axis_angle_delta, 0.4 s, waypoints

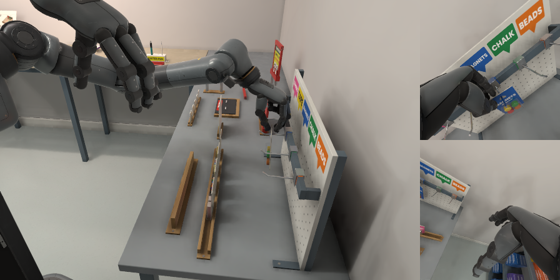R 540 22 486, 0 0 -100, 100 0 0, 96, tips 17 -13 122, 29 106 123, 6 107 125, -18 107 121. L 701 439 247, 13 -2 -99, -97 -19 -13, 8, tips 17 -33 123, 24 -58 125, 6 -58 124, -13 -41 59. Base. Camera 809 -277 638, -32 78 -53, 92 39 1

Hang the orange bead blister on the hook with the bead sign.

right position: 0.0 0.0 0.0; thumb: 0.0 0.0 0.0
left position: 0.0 0.0 1.0; rotation: -0.25 0.94 0.22 0.3; gripper: 1.0; thumb: 0.0 0.0 0.0; index: 0.1 -0.2 0.0; middle: 0.0 -0.1 0.0; ring: 0.0 0.1 0.7
base: 0.0 0.0 0.0
